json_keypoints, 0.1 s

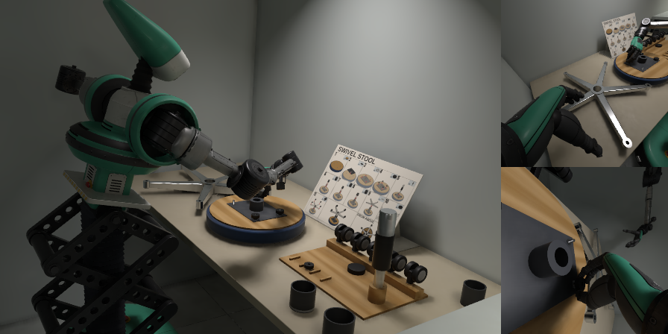R 573 43 87, 23 43 -87, -73 67 14, 19, tips 14 29 124, 24 65 126, 6 61 124, -10 43 56, -22 42 51. L 370 524 229, -15 -46 -88, -96 29 0, 96, tips 15 12 123, 21 -106 124, 4 -106 125, -12 -107 122, -28 -104 102. Base. Camera -478 -1505 761, 52 80 -29, 84 -53 5
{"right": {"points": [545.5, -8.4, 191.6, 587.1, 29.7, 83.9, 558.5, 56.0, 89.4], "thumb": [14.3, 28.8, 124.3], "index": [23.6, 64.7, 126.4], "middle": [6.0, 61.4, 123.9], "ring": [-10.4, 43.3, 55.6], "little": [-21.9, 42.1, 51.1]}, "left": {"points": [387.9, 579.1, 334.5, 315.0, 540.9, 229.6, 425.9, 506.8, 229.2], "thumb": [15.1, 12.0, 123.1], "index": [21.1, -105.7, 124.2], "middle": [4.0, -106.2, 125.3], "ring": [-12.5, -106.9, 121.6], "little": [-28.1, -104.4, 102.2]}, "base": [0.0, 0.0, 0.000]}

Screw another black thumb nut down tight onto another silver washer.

{"right": {"points": [538.5, -3.7, 189.3, 580.7, 33.5, 82.6, 565.5, 52.4, 85.9], "thumb": [17.3, 45.3, 119.9], "index": [21.6, 50.1, 122.0], "middle": [6.0, 57.5, 123.2], "ring": [-10.6, 43.7, 55.3], "little": [-21.2, 41.2, 51.8]}, "left": {"points": [388.5, 579.2, 334.1, 315.6, 540.9, 229.3, 426.4, 506.8, 228.8]}}
